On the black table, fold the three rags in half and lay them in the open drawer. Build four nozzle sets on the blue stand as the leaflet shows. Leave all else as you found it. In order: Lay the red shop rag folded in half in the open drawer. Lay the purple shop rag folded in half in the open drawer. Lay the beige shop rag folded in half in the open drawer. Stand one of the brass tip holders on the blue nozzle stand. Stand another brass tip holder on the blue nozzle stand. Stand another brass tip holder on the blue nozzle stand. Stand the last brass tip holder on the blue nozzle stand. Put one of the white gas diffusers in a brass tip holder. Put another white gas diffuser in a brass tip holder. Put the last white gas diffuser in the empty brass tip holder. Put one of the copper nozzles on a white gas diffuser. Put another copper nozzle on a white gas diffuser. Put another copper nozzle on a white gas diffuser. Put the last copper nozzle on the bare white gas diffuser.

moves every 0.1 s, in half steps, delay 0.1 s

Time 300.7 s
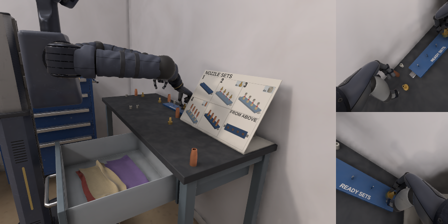C517 R527576526499600500591500541008t514531624i516562625m506544565r490542558l478541553e496513436 L488559586500600500404500474036t515479624i523428625m506428625r490460566l479461560e385498581

R500488500m500501498l500501499
hold
hold
hold
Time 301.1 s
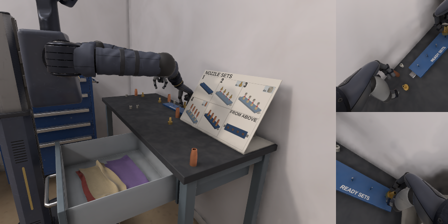C517 R527575526500600500591500541008t515531624i516563626m506545563r490543556l478542552e496512436 L487559586500600500404500473036t515479624i523428625m506428625r490460566l479461560e385497581

R500500500
R500502500
R500504500
R500508500
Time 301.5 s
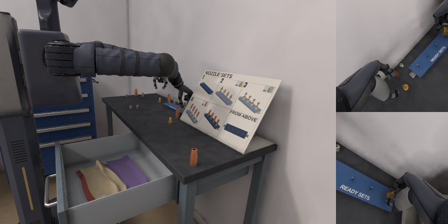C517 R527575526499600500591500541008t515531624i516563626m506545563r490543556l478542551e496513436 L488559586500600500404500474036t515479624i523428625m506428625r490460566l479461560e385497581

R500510500
R500512500
R500514500
R500516500
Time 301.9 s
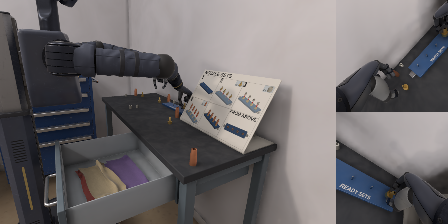C517 R527578526499600500591500541008t515531624i516563626m506545563r490543556l478542551e495514437 L488559586500600500404500474036t515479624i523428625m506428625r490460566l479461560e385497581

R500514500
R500510500
hold
hold
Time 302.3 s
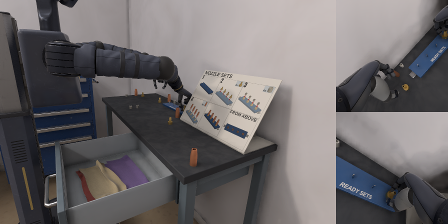C517 R527580526500600500591500541008t515531624i516563626m506545563r490543556l478542551e495515437 L488559586500600500404500474036t515479624i523428625m506428625r490460566l479461560e385497581

hold
R500504500t503525491i504475490
R500506500t503528489i505472488
R500508500
R499510498l500500499
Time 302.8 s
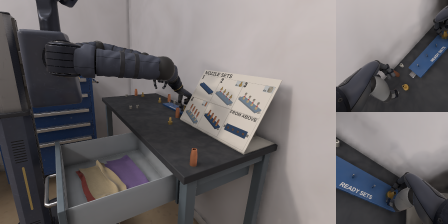C517 R527580526500600500591500541007t515531624i515562625m507545563r490543556l478542551e495516437 L487559586500600500404500474036t515479624i523428625m506428625r490460566l479461560e385497581

R499514498t504529489
R500516500
hold
hold
hold
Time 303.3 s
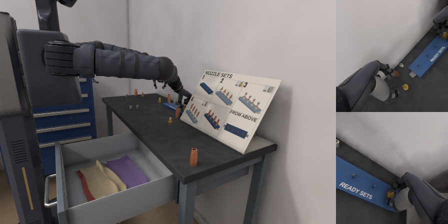C517 R527580526500600501591500541007t515531624i515562625m507545563r490543556l478542551e495516437 L487559585500600500404500474036t515479624i523428625m506428625r490460566l479461560e385497581

R499512498t503525491i504476490
R499506498t503522493i504479492
R500502500t503520494i504480493
R500498500t502519494i503482493
R500496500t502518495i502483494
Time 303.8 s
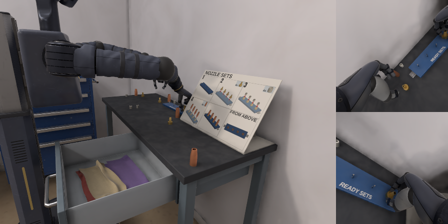C517 R527580526500600500591500541008t515530625i517562625m507545563r490543556l478542551e495516437 L488559586500600500404500474036t515479624i523428625m506428625r490460566l479461560e385497581

R498496501i501484494
Rt502517495
hold
Rt502516495i503484495
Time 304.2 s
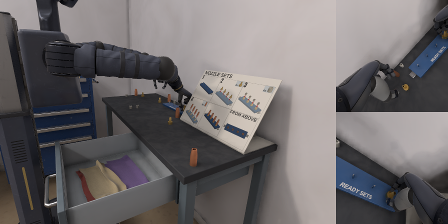C517 R527580526499600500591500541008t515530625i515562625m507545563r490543556l478542551e495515437 L488559586500600500404500474036t515479624i523428625m506428625r490460566l479461560e385497581

R500498500i503485495
Rt501512497i502488497 L500502500
R500500500t500504499i500496499 L500512500
R500502500t500499500i499500500 L500524500
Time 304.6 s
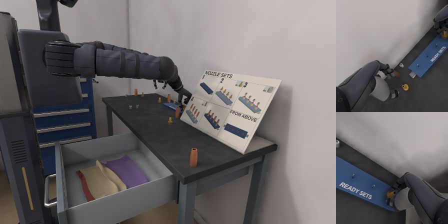C517 R527580526500600500591500541009t515530625i516563626m507545563r490543556l478542551e495515437 L488560586500600500404500474036t515479624i523428625m506428625r490460566l479461560e385498581

R500504500t500498500i499502500 L500540500
Rt500497500i500503500 L499552498
Rt500496500i500504500 L499558498
Rt500491499i500508499m500499505r500498503l501498503 L500556500
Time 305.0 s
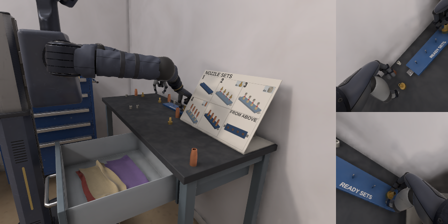C517 R527580526500600500591500541014t515527625i515566626m507545563r490543556l478542551e495516437 L488570585500600500404500473036t515479624i523428625m506428625r490460566l479461560e386502581

Rt500493500m500499504r500499503l501497505 L500556500
Rt500496500m500500506r500498507l501498506 L499556498e512522497
Rm500500506e500494500 L500546500e509516496
Rm500500506r500500504l500500504 L500530500
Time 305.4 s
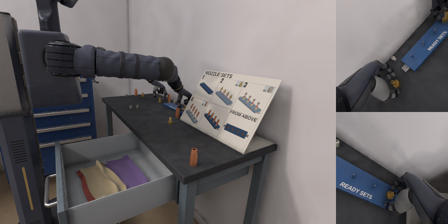C517 R527580526499600500591500541023t515520625i515573625m507544569r490541563l479539557e495516437 L488582585500600500404500474036t515479624i523428625m506428625r490460566l479461560e388507580

Rm500500505r500500502l500500502 L500514500
Rm500500502r500500502l500500502 L498506499
Rm500500501
hold
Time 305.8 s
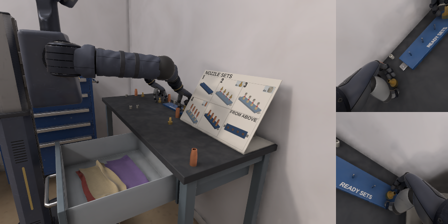C517 R527580526500600500591500541023t515520625i515573625m507544574r490541565l478539559e495515437 L488583585500600500404500474035t515478624i523428625m506428625r490460566l479461560e388508580

R500498500r500499501 Lt500496500i500504500m500504500
R500486500 Lt500495500i500505500m500505500
R500472500 Li500505500
R500458500 Lt500495500i500505500m500505500
R495450497500498500500 Lt500496500i500505500m500505500
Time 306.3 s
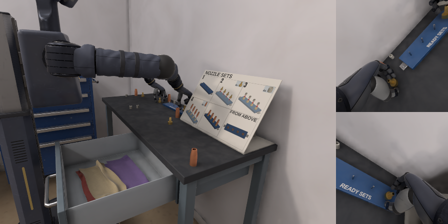C517 R527575526500600500591500541023t515520625i515573625m507544574r490540566l478540559e496513436 L487583585500600500404500474026t515475624i523434625m506433625r490460566l479461560e388508580

R475446484500492500500 Lt500495500i500505500m500505500
R452450465500488500500 Lt500495500i500505500m500505500
R438460446500484500500e518470435 Lt500494500i500505500m500505500
R432474429500482500500e517474423 Lt500498500m500502500
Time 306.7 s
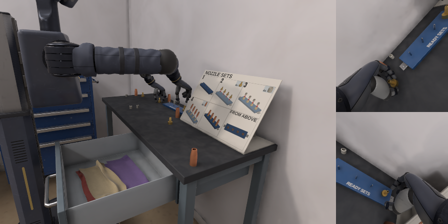C517 R520565522500600501589500547023t515520625i515573625m507544574r490540566l478540559e498507427 L487583585500600500404500474019t515472625i524438626m506438625r490460566l479461560e388508580

R442486414498484501500e515480407 Lt500493498i500502499m500502499r500500499l500500499
R458494403498484501500e511490398 Lt501487496i499504498m500504498r500500497l500500497
R469500396499482502500e504494389 Lt502483495i499506497m500506497
R475504395499482502500 Lr500500497
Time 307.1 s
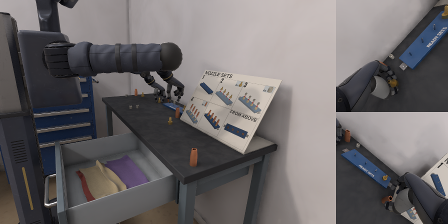C517 R509563503501600500582499557023t515520625i515573625m507544574r490540566l478540559e500504406 L487583585500600500404500473017t515471625i524439625m506439625r490460564l479461558e388509580

R483508401499482502500 Li499508498m499507497r500500497l501499498
R489516408499482502500 Ll501499498
R494520427498486501500 Lr500500497l501499498
R497518449500490500500 Lr500500497l500500498
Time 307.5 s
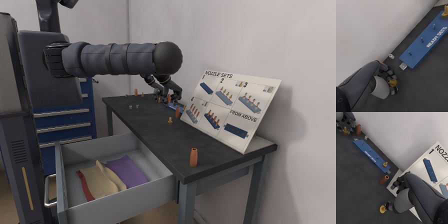C517 R505565483500600500574500567023t515520625i515573625m507544574r490540566l478540559e497506385 L487583585500600500404500474016t515471624i524440625m506439625r490460561l479460555e388509580

R499510473
Lr500499497l500500498
L501502502
hold
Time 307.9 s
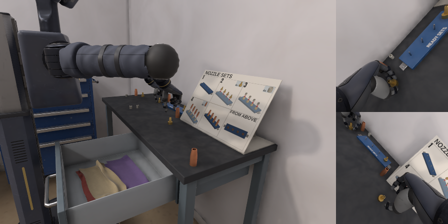C517 R505566478500600500572500569023t515520625i515573625m507544574r490540566l478540559e496507381 L487583585500600500404500474016t515471624i524440626m506439625r490459558l479460553e388509580

L500500500r500499499l500499498
L500492500
L500480500
L500466500r499499499
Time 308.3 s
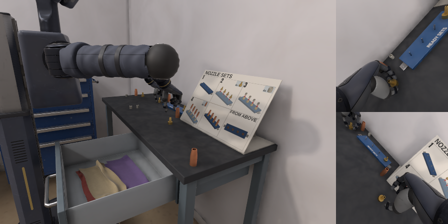C517 R505566478500600500572500569023t515520625i515573625m507544574r490540566l478540559e496507381 L487582585500600500404500473016t515471624i524440626m506439625r490458557l478459551e388508581

L503458495
L513458480e507476496
L530464463e528478489
L542476448e541486483
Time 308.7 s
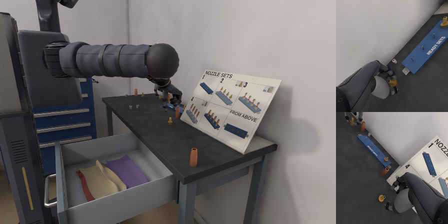C517 R505566478500600500572500569023t515520625i515573625m507544574r490540566l478540559e496507381 L490573582500600500404500474016t515471624i524440626m506439625r490458556l478459551e389504580

L550492437e550492477
L558498427e562496469
L560500422e565500464
L560498420e566500460
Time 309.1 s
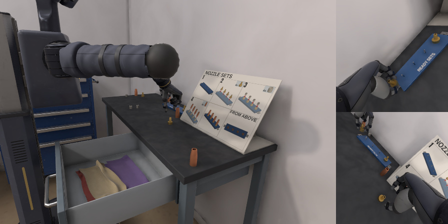C517 R505566478500600500572500569023t515520625i515573625m507544574r490540566l478540559e496506381 L502572566500600500404500474016t515471624i524440626m506439625r490458556l478459551e402503573

L554500428e558502460
L543502443e547502465
L531504459
L518508475
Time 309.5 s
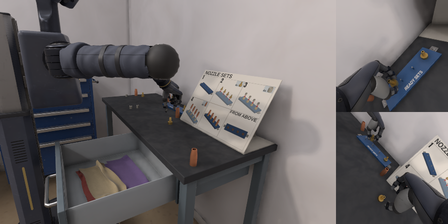C517 R505566478500600500572500569023t515520625i515573625m507544574r490540566l478540559e496507381 L511573554500600500404500473016t515471624i524440626m506439625r490458556l478459551e412503566

L509510485
L503506497
L502502499
hold
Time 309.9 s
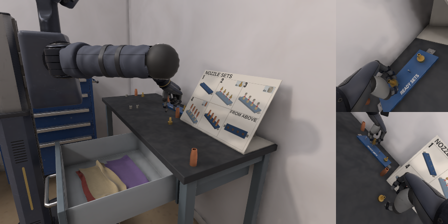C517 R505566478500600500572500569023t515520625i515573625m507544574r490540566l478540559e496507381 L513574552500600500404500473016t515471624i524440626m506439625r490458556l478459551e413504564

hold
L499500498
L499502498
L499504498
L499506498
L500506500
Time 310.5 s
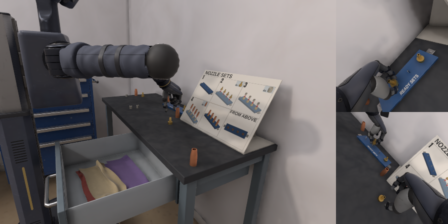C517 R505566478500600500572500569023t515520625i515573625m507544574r490540566l478540559e496507381 L513575552500600500404500474016t515471624i524440626m506439625r490458556l478459551e413505564

L500506500
hold
hold
Lt501485496i498508497r500499500
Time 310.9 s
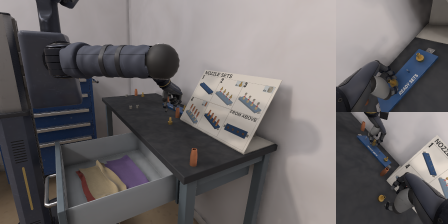C517 R505566478500600500572500569023t515520625i515573625m507544574r490540566l478540559e496507381 L513576552500600500404500473016t515471624i524440626m506439625r490458556l478459551e414505564

hold
hold
L500506500
L500512500
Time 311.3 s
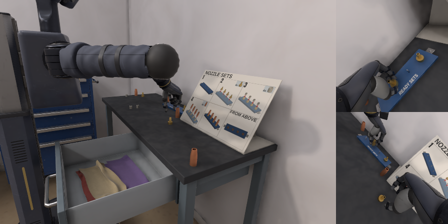C517 R505566478500600500572500569023t515520625i515573625m507544574r490540566l478540559e496507381 L513577552500600500404500473016t515471625i524440625m506439625r490457556l478459551e414505564

L500516500
L498514501
L498512501
L500510500
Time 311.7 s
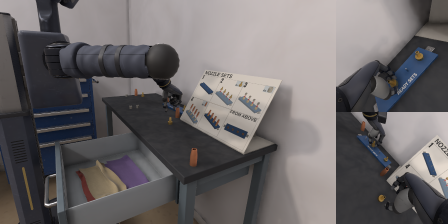C517 R505566478500600500572500569023t515520625i515573625m507544574r490540566l478540559e496507381 L513579552500600500404500474016t515471625i524440625m506439625r490457556l478459551e414507564

L500508500
L500506500
hold
hold
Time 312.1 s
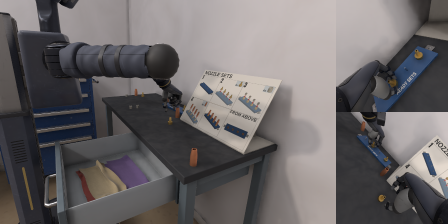C517 R505566478500600500572500569023t515520625i515573625m507544574r490540566l478540559e496507381 L513580551500600500404500474016t515471624i524440625m506439625r490457556l478459551e414508564

R500510500 L500504500t501492498i499504499m500503499
R502518499 L500500500t501500500i500500501m500501500
R502528499 Lt500502500i500498500m500499500
R502536501e503510505 Lt500503500i500497500m500497500
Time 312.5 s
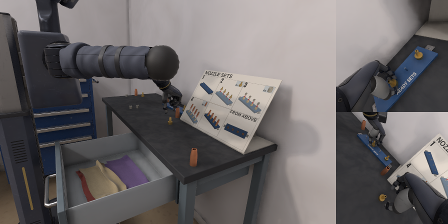C517 R505570478500600500572500569023t515520625i515573625m507544574r490540566l478540559e496508381 L513580552500600500404500474018t515472625i524439626m506438626r490457556l478459551e414508564

R500540500 Lt500503500i500496500m500496500
R500540500 Lt500507500i500491500m500491500r500501502l500501501
R500540500 Li500491500m500491500r500500504l500502505
R500538500 Lt501506500i500492500m500494500r500501504l500501504
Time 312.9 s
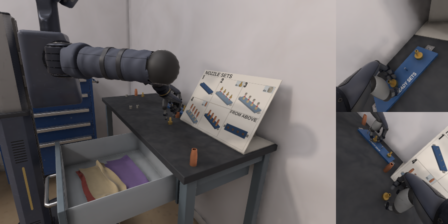C517 R505578478500600500572500569023t515520625i515573625m507544574r490540566l478540559e496512382 L513580551500600500404500474032t514478625i524431626m506430625r490458558l478460552e414508564

R500532500 Lt501504500r500503504
R500522500 Lr500502504l501501504
R500512500 Lt500501500r500502504l501501504
Lt500499500r500500502l501501504
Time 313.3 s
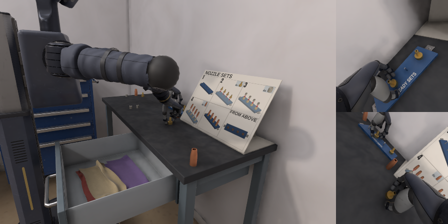C517 R505583478500600500572500569023t515520625i515573625m507544574r490540566l478540559e496514383 L513580551500600500404500474038t515481625i524428626m506428625r490460563l479461558e414508564

Lt500498500r500500502
hold
Rt500506500i500497501 L500498500t500498500r500500502
Ri500496501 L500488500
Ri500496500 L500472500
